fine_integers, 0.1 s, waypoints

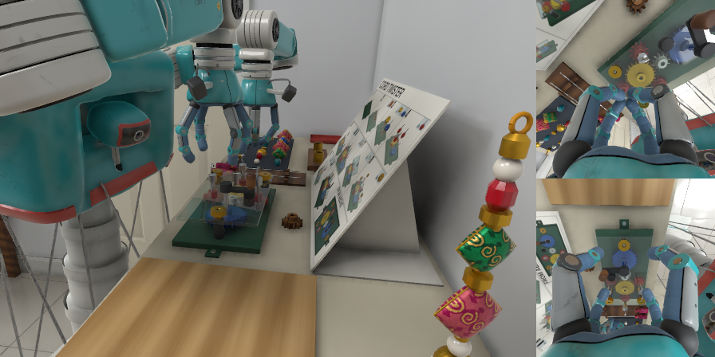R 374 -104 162, 0 0 -100, -80 60 0, 79, tips 0 -46 123, 46 0 123, 0 46 123, -46 0 123. L 384 70 138, 0 0 -100, 27 -96 0, 8, tips 0 12 119, 9 0 118, 0 -9 119, -9 0 118. Base. Camera 595 -604 314, -24 91 -34, 96 27 3
37382,-10364,16219,-14068,28066,49,7860,0,-4592,12333,4598,0,12316,0,4609,12297,-4624,0,12328,38402,7028,13825,-31105,-4294,12,788,0,1235,11928,935,0,11809,0,-893,11858,-912,0,11832,0,0,0

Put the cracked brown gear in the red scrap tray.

37677,-15986,16710,-14100,28048,132,7961,0,-4629,12333,4670,0,12312,0,4680,12294,-4715,0,12305,42845,3416,12696,-31359,1457,17,2794,0,2065,12269,2051,0,12269,0,-2075,12294,-2051,0,12286,-28,2,-4
